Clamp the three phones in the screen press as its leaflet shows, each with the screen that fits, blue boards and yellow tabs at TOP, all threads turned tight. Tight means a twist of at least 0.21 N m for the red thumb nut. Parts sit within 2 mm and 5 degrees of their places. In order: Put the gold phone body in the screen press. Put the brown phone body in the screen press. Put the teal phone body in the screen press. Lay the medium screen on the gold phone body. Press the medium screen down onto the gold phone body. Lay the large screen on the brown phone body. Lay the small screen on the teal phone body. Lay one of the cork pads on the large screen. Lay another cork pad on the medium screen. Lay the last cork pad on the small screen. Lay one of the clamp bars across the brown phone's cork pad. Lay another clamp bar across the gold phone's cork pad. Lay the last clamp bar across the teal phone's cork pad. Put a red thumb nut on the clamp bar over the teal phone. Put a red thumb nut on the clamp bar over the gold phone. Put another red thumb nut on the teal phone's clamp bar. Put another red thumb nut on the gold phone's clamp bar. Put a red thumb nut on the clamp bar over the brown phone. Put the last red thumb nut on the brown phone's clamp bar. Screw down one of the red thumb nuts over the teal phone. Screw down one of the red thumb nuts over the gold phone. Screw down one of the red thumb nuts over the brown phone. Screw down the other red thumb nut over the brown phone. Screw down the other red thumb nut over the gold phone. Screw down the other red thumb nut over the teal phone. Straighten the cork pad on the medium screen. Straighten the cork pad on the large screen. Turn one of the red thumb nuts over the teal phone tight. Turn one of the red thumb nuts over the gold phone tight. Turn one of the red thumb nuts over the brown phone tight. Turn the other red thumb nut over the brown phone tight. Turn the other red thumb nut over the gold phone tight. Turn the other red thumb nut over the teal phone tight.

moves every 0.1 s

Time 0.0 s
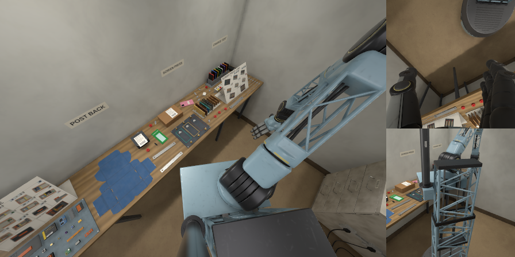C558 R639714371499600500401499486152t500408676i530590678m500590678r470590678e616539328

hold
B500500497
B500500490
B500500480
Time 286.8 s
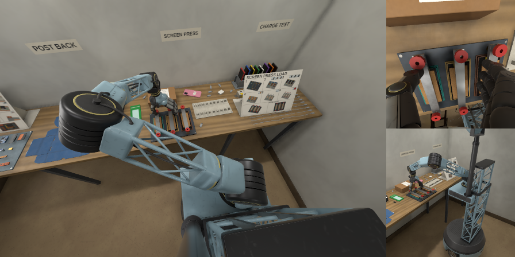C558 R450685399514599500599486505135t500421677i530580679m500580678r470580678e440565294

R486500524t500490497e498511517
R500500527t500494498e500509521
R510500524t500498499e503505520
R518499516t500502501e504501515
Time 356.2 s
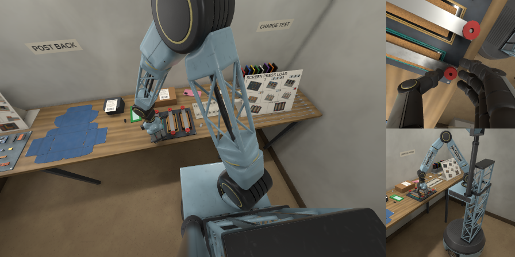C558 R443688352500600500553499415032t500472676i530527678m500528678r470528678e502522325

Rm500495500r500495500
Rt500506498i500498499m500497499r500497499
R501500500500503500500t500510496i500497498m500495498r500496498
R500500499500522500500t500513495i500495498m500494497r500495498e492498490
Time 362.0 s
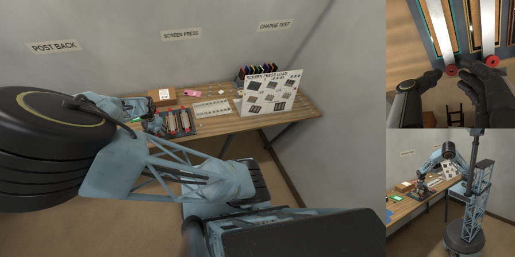C558 R443684352500600499600500500038t500468676i530529678m500529678r470529678e456539267

R500485500501452500500e522477511
R500490500500452500500e522479514
R502496501500452500500e520483518
R504499502500453500500e518485520
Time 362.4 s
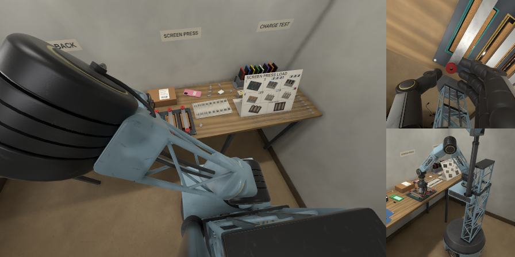C558 R443681352500600500574500567038t500468676i530529678m500529678r470529678e465530273

R505500501500454500500e518486520
R507500501500454500500e519487520
R508500502500454500500e520487520
R508499502500454500500e520488521
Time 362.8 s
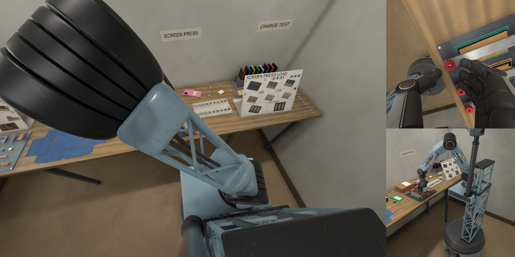C558 R446681353500600500513500599038t500468676i530529678m500529678r470529678e473524282

R509500502500453500500e519489521
R511500502500453500500e520490520
R512500502500454500500e520491520
R512500503500454500500e520492519
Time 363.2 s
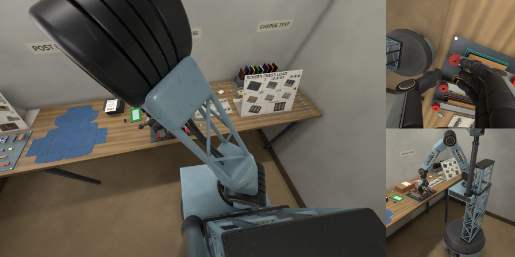C558 R450681354500600501445500583038t500468676i530529678m500529678r470529678e482520291

R512500503500454500500e519493519
R512500503500453500500e519493518
R513500503500453500500
R514500503500453500500
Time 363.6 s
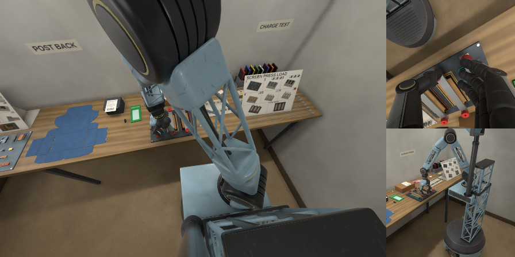C558 R456682355500600500404499527038t500468676i530529678m500529678r470529678e491517299

R513500503500453500500
R513500503500452499500
R513500503500452499500
R512501502500452500500e517498513
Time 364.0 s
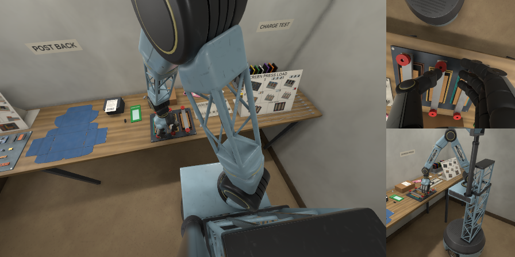C558 R461682356500600500410500456038t500468676i530529678m500529678r470529678e500515306

R511501502500451500500e516498512
R510500502500451500500e516498513
R509500502500452499500e517499514
R508501502500452499500e516500514
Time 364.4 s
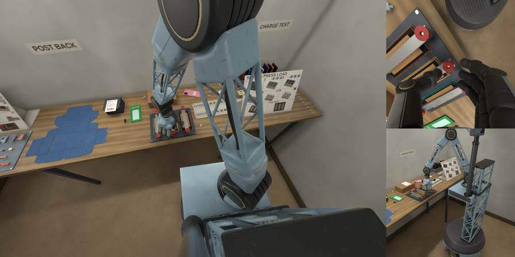C558 R465682357500600500464500407038t500468676i530529678m500529678r470529678e507514312

R506501502500451500500e515500513
R505500501500450500500
R504500500500452500500
R502500500500469500500
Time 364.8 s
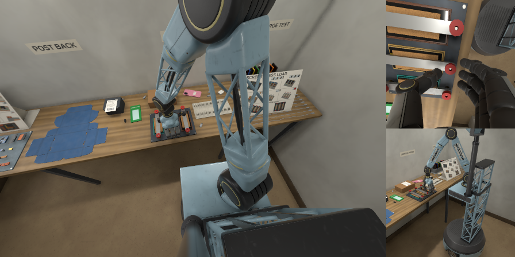C558 R467682357500600500534500406038t500468676i530529678m500529678r470529678e514514317

R500500501500489500500
hold
hold
hold
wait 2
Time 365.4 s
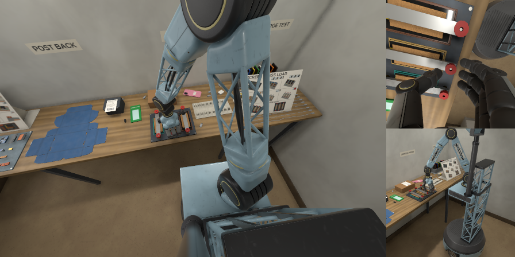C558 R467682358500600500538500407038t500468676i530529678m500529678r470529678e514514318

R500506499t500501500
R500512499i500499500m500498500r500498500
R500513500t500500501i500500501m500499500r500499500
R500510500t500504499i500498499m500497499r500497499
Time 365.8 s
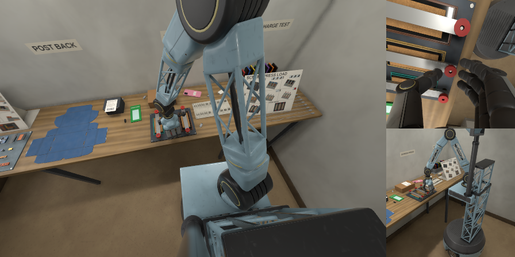C558 R467686357500600500538500407036t500469676i530529678m500528678r470528678e512516321

R501506499t500501500i500499500m500499500r500498500
R500503500t500504500i500495500m500495500r500495500
Rt500504500
R500500500t500504500i500495500m500496500
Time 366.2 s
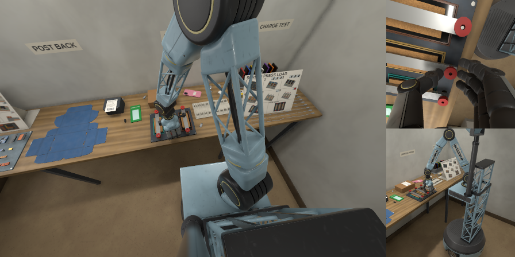C558 R467688357500600500538500407029t500472676i530525678m500525678r470524678e511517322

Rt500504499i500498499r500497499
Rt500509497i500496498m500496498r500495498
hold
R500500500500504500500t500509497i500497499m500495498
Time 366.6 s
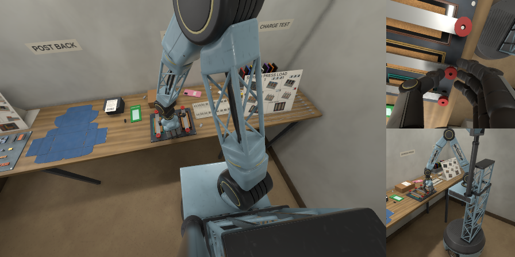C558 R467688357500600500537500407026t500475675i530521676m500524678r470519676e511517322

R500499499500523500500t500512496i500496499m500492498r500496499
R500499499500544500500t500512496e485499486
R500500498500554500500t500513495i500496499m500490497r500496499
R500500498500556500500t500513496m500490498
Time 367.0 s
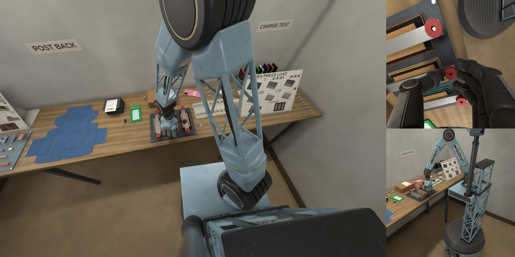C558 R467688358500600500474500404025t500476675i530517676m500524678r470516676e506517318

R499500498500556500500t500512496i500498500m500491498r500498500e482500484
R498500498500556500500
R498500498500555500500t500511497i500501501m500492498r500500501e481501483
R498500498500555501500t500510497r500501501
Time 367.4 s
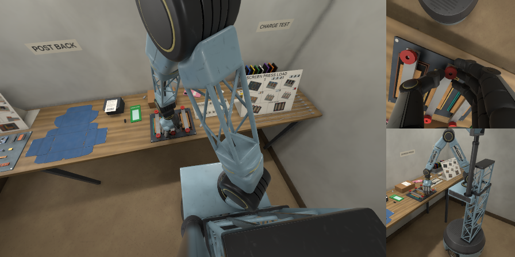C558 R467688358500600500411500454025t500475675i530516676m500523678r470515676e499517311

R498500498500556500500t500509497m500493498r500502500
R498501498499556500500i500502500m500494498r500502500e479504482
R498501496499555500500t500509497
R497500496500555500500t500509497m500496499
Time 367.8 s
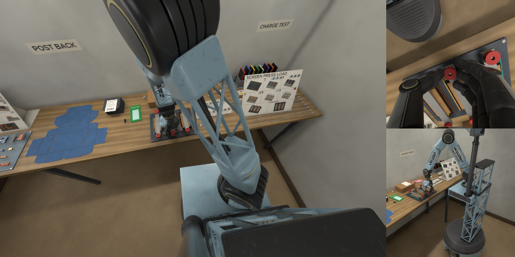C558 R467688358500600500406500535025t500474676i530518676m500522678r470517676e491518305

R498500499500554500500t500510497m500496499
R498500500500553500500t500511497m500495499e480506483
R500501503500554500500t500511496i500499500m500493498r500499500
R501501503500554500500t500510497
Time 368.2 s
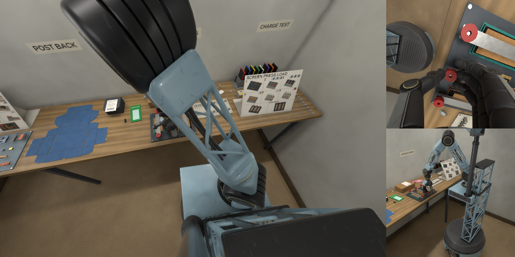C558 R467688358500600500460500592025t500476675i530518676m500524678r470517676e484520298

R501501502500553500500t500509497e478509482
R500501501500552500500
R499501500500552500500t500508497
R501501501500552500500t500508498m500493499e477513481
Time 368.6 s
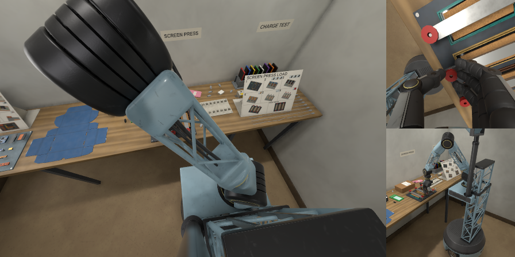C558 R466688358499600500536500593024t500477675i530518676m500525678r470516676e475524290

R503501499499551500500i500501501r500501501
R502501499499550500500t500506499
R501501500499546500500e478515483
R500501500500529500500t500505498
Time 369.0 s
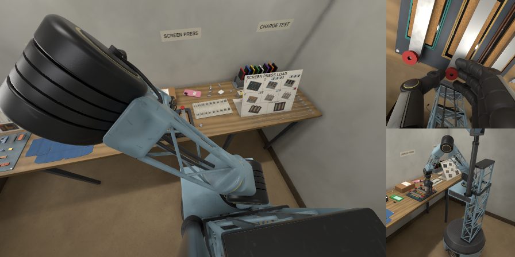C558 R467688358500600500587500550027t500476676i530519677m500526679r470517677e466530283

R500501499t500504498m500492498
Rt500503499i500501500m500492498r500501500
hold
R500501498499503500500t500506499i500500499m500490498r500500499
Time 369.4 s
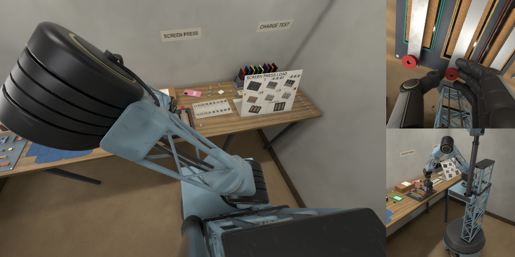C558 R467688358500600501589500546027t500476675i530519677m500526679r470518677e465531282

R500501498499518500500t500512496i500496499m500487496r500496499
R500501498499531500500t500519493i500492498m500483495r500493498
R500500498500523500500i500493498m500482494r500493498
R500500500500509500500i500495498m500481494r500495498
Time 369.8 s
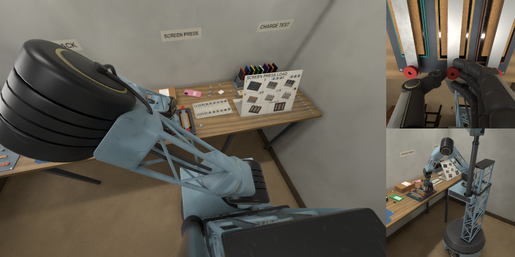C558 R467688357500600500599500517024t500480675i530512675m500527679r470511675e462533279

R502500500t500515494i500497499m500480494r500497499
Rt500513495i500499500r500499500
Rt500510496m500485496
Rt500503499i500501500m500495499
Rt500500499m500501500r500501500
Rt500500499i500501500
Rt500500499i500502500m500501500r500502500
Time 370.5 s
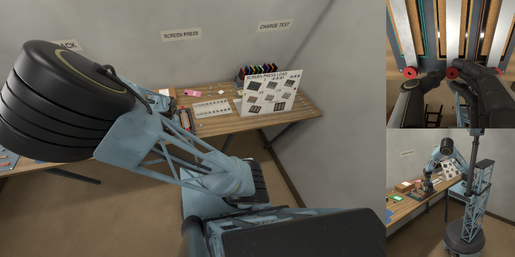C558 R467688357500600500599500517028t500477675i530512675m500528679r470510675e461534279

Ri500502500m500501500r500502500
Rt500498500i500504500m500503500r500504500
Rt500493500i500510501m500506499r500511501
Rt500492501i500512502m500503499r500513502
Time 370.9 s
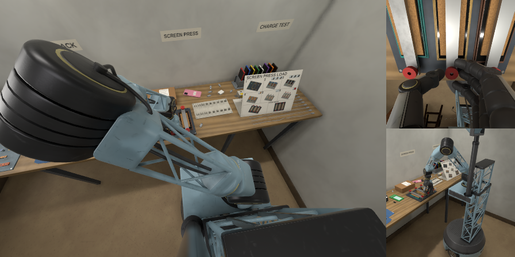C558 R467688357500600500599500516035t500473675i530519675m500532679r470518675e461534279

Rt500494501i500511503m500500499r500512503
R499498500500496500500r500508502
R499493500500479500500i500505502m500498500r500505502e510492502
R500488500500460500500r500503501e521483506
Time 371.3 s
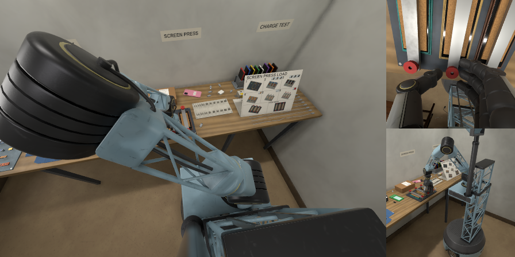C558 R467686358500600500593500538038t500469676i530528678m500531678r470528678e463532279

R501484500500451500500r500502500e528478509
R501484500500449500500e530477509
R502489501500449500500i500501500r500501500e528481512
R503495501500449500500e524485516
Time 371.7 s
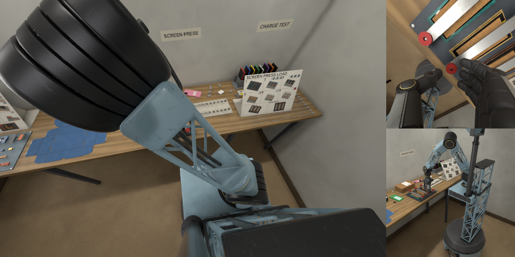C558 R467681358500600500548500587038t500469676i530529678m500530678r470529678e476523284

R505499501500451500500
R507500501500452500500
R509500502500453500500
R512500503500453500500
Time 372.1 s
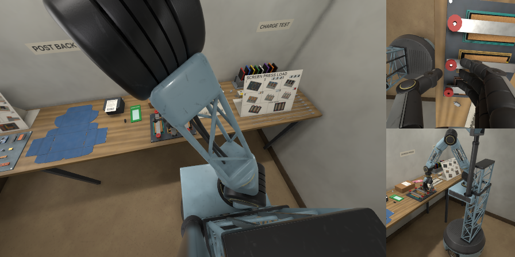C558 R470681358500600500477500597038t500469676i530529678m500530678r470529678e486518292

R513500503500453500500e521493516
R514500503500453500500e520494515
R515500502500452500500e521494515
R516500503500453500500
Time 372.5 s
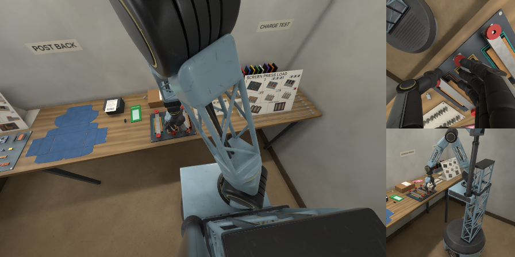C558 R477681360500600500413500549038t500469676i530529678m500530678r470529678e495514299

R516500503500454500500
R515500504500455500500
R515500504500455500500
R515501503500455499500
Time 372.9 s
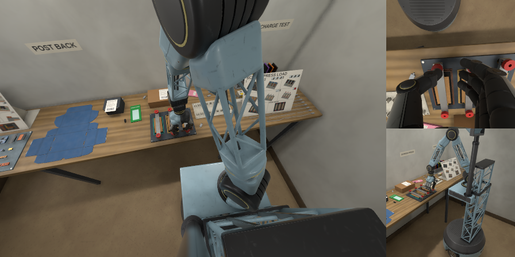C558 R483681361500600500402500482038t500469676i530529678m500530678r470529678e505512305

R515501503500454500500
R514500503500453500500e518498510
R513500503500453500500e516498508
R510501501500453500500
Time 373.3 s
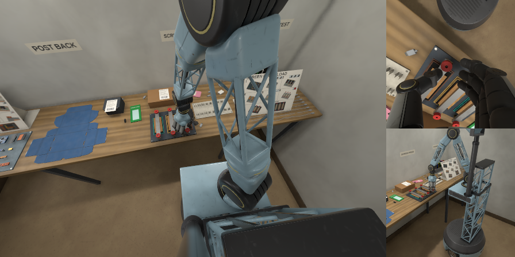C558 R489681362500600500437500422038t500469676i530529678m500530678r470529678e513511310

R509501501500452500500
R507501502500451500500
R504500501500454500500
R501500501500472500500
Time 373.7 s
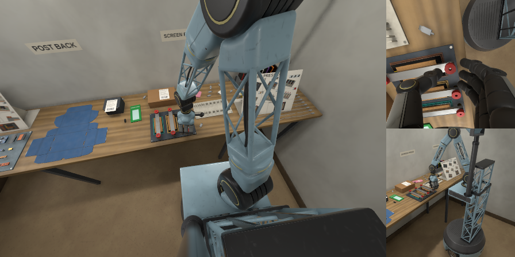C558 R491682362500600500501500400038t500469676i530529678m500530678r470529678e521511314

R500500500500491500500
hold
hold
hold
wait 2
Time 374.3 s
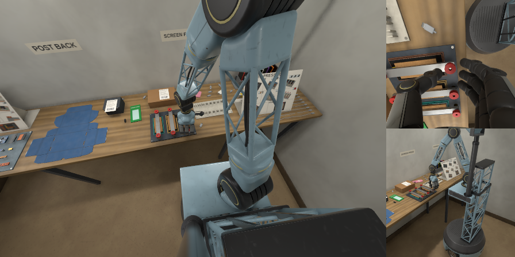C558 R491682362500600500504500400038t500469676i530529678m500530678r470529678e522511315

R501506501m500499500
R501513501t500501500i500498500m500498500r500498500
R501514501r500499500
R501511500t500506499i500496499m500497499r500497499
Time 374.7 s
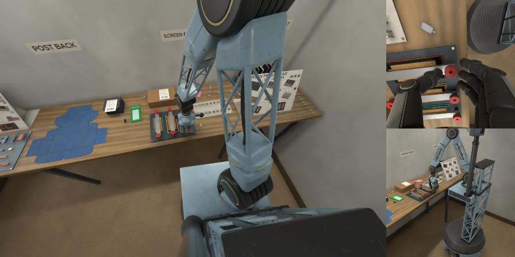C558 R492686363500600500504500400036t500469676i530528678m500529678r470528678e520513319

R500506499t500503500i500497500m500497500r500497500
Rt500504500i500495500m500495500r500495500
R500500500t500499500
Rt500505498i500498499m500498499r500499499
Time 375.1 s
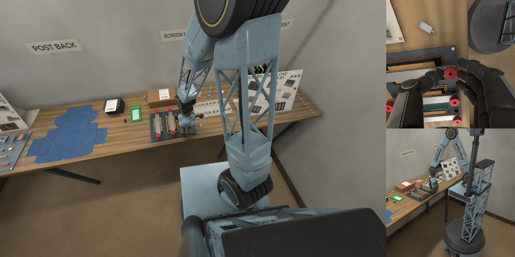C558 R491687363500600500503500400030t500472676i530524678m500525678r470524678e519514320

Rt500511496i500496498m500496498r500497498
R500500500500504500500t500517494i500494497m500493497r500494497
R500500500500523500500t500518494i500494498m500491497r500494498e488500494
R500500499500544500500i500495499m500490497r500495499
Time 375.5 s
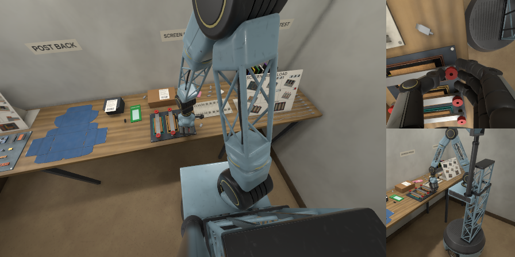C558 R491688363500600500489500401026t500477674i530518676m500526678r470519675e517514319

R499500498500554500500t500516494i500496499m500487496r500496499
R499500497500556500500t500514495i500497500m500488497r500497500
R498500497500556500500t500513496i500499500r500499500
R498500498500556500500t500512497m500489498r500500501e477503487
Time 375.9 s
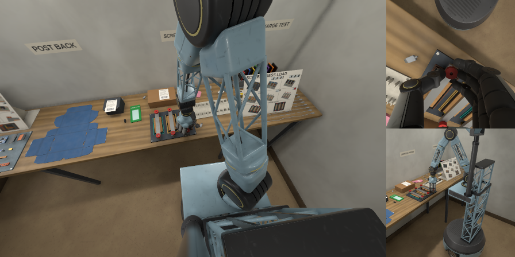C558 R492688363500600500420500441024t500477675i530515675m500524678r470516675e510514315

R497500498500556500500t500512497i500501501m500491498r500501501
R497501498500557500500t500511497i500502501r500502501
R497501499500556500500t500510497i500503501m500493498r500502501
R497501499500554500500t500509497m500494498r500503501e477506488
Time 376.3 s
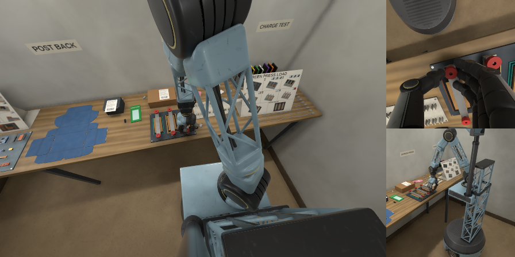C558 R492688363500600500402500521025t500475676i530516676m500524678r470517676e501516310

R497501500500554500500t500508498i500503501m500495499
R497501500500554501500t500507498m500496499
R497501500500553501500r500502500e477508488
R497501501500553500500
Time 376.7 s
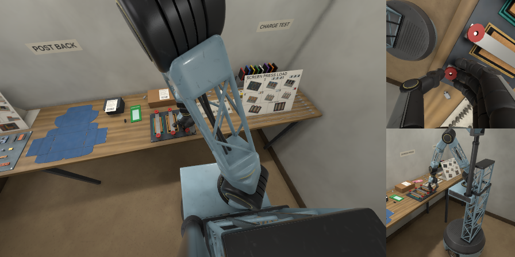C558 R492688363500600500447500585025t500475676i530519677m500524678r470519677e491518305

R498501501500552500500
R499501501500552500500e476510488
R500501501500552500500t500508497
R499501501500551500500m500496499r500499500e474513486
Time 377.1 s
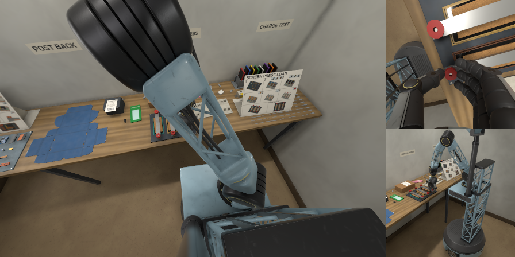C558 R492688363500600500522500598025t500475676i530519677m500524678r470520677e482522300

R500501501500550500500t500509497i500499500m500494499r500498500
R500501501500549500500t500510497
R501501500500549500500m500492498e474516487
R502501498499548500500i500499500m500493498
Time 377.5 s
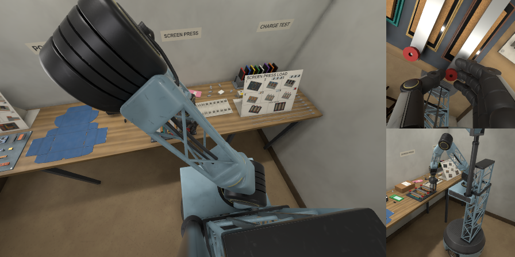C558 R492688363500600500576500565025t500477675i530518677m500525678r470519677e471528293

R500501499500533500500t500507498m500492498
R500501501500514500500t500506498m500492498
R501500500t500505499i500501500m500493498
Rt500504499m500492498r500501500
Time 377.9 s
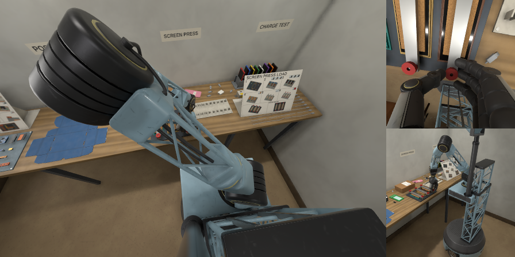C558 R492688363500600500595500530025t500477675i530518677m500526678r470519677e467531291

Rt500505499
R500501500500513500500t500511496i500497499m500489497r500498499
R500501500500529500500t500518493i500493498m500485495r500493498e483513491
R500500500500526500500t500519492
